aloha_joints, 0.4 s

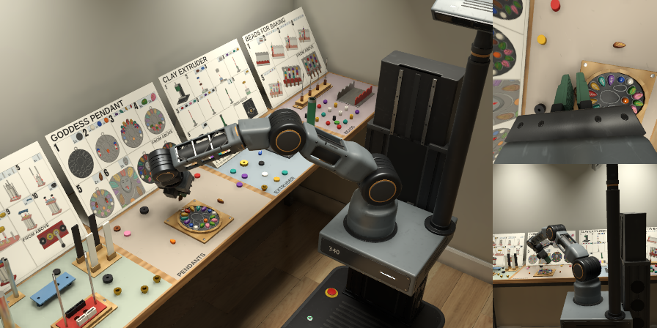R joints 48 51 60 -32 85 -59, 356 -475 852, -54 -19 -82, -32 95 -1, 10. Torso joints 359. Base. Camera 1348 519 1879, -66 -50 -56, -60 80 0
[0.837, 0.885, 1.050, -0.554, 1.481, -1.038, 0.10, 0.359, 0.000, 0.000, 0.000]

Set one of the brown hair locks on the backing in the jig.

[0.871, 0.976, 0.892, -0.345, 1.783, -0.605, 0.10, 0.359, 0.000, 0.000, 0.000]
